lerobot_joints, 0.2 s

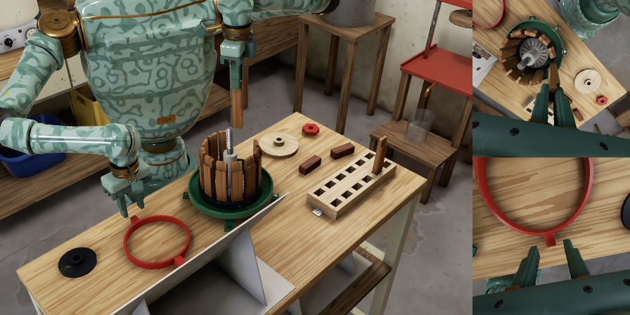R joints 73 41 -79 107 -145 110 8, 455 -181 58, 0 0 -100, 35 -94 0, 38. L joints 117 36 -83 112 155 -125 -6, 403 129 322, 0 0 -100, -77 63 0, 9. Torso joints 316. Base. Camera 1391 -283 921, -73 30 -61, 39 92 -1
{"right_j1.pos": 73.2, "right_j2.pos": 41.4, "right_j3.pos": -78.6, "right_j4.pos": 107.1, "right_j5.pos": -144.7, "right_j6.pos": 109.8, "right_j7.pos": 7.9, "right_grip.pos": 34, "left_j1.pos": 117.3, "left_j2.pos": 35.7, "left_j3.pos": -83.3, "left_j4.pos": 112.1, "left_j5.pos": 155.3, "left_j6.pos": -124.8, "left_j7.pos": -6.4, "left_grip.pos": 8, "t1.pos": 315.9, "forward.pos": 0.0, "left.pos": 0.0, "turn_left.pos": 0.0}

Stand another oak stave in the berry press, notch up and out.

{"right_j1.pos": 73.2, "right_j2.pos": 41.4, "right_j3.pos": -78.6, "right_j4.pos": 107.0, "right_j5.pos": -144.7, "right_j6.pos": 109.8, "right_j7.pos": 7.8, "right_grip.pos": 34, "left_j1.pos": 114.0, "left_j2.pos": 36.4, "left_j3.pos": -83.3, "left_j4.pos": 114.1, "left_j5.pos": 151.4, "left_j6.pos": -123.1, "left_j7.pos": -6.6, "left_grip.pos": 0, "t1.pos": 315.9, "forward.pos": -0.2, "left.pos": 0.1, "turn_left.pos": 0.0}
